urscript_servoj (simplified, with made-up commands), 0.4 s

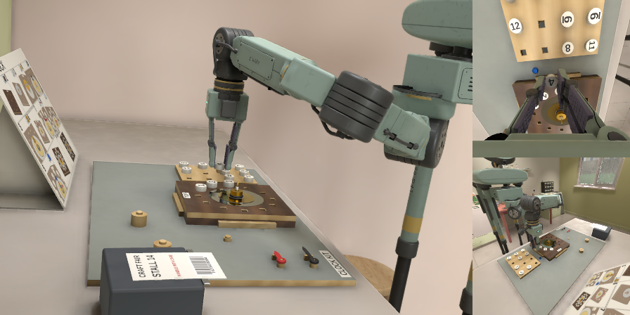R joints -47 103 74 117 71 98 23, 626 -96 83, 1 0 -100, -99 10 -1, 21. Torso joints 619. Base. Camera 890 1080 383, -24 -94 -24, -97 22 11
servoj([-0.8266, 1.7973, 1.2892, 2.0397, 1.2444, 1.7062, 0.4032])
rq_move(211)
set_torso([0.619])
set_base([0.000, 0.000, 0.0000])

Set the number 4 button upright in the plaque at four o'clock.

servoj([-0.9559, 1.7782, 1.2357, 2.1693, 1.2069, 1.7167, 1.2578])
rq_move(255)
